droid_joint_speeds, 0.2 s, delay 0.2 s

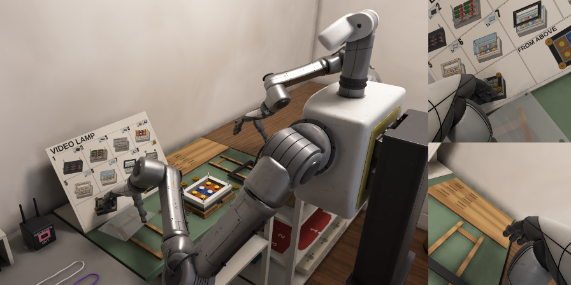R joints 61 83 -73 120 -130 55 -113, 542 -311 123, 0 0 -100, 100 0 0, 104, tips 7 -24 126, 25 127 126, 7 126 126, -11 127 122. L joints 19 32 -24 113 11 -86 46, 623 289 47, 2 0 -100, -98 -19 -2, 104, tips 8 20 128, 25 -123 129, 7 -122 130, -12 -124 125. Torso joints 797. Base. Camera -246 914 830, 56 -70 -45, -78 -63 1

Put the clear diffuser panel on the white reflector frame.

[0.00, 0.00, 0.00, 0.00, 0.00, 0.00, 0.00, 0.00, 0.000, 0.000, 0.000, 0.000, 0.000, 0.000, 0.000, 0.000, 0.000, 0.000, 0.000, 0.000, -0.05, -0.02, -0.02, -0.07, -0.05, 0.10, 0.00, 0.00, -0.001, -0.007, 0.002, 0.000, 0.013, 0.008, 0.000, 0.010, 0.005, 0.000, 0.010, 0.008, 0.000, 0.000, 0.000, 0.00]
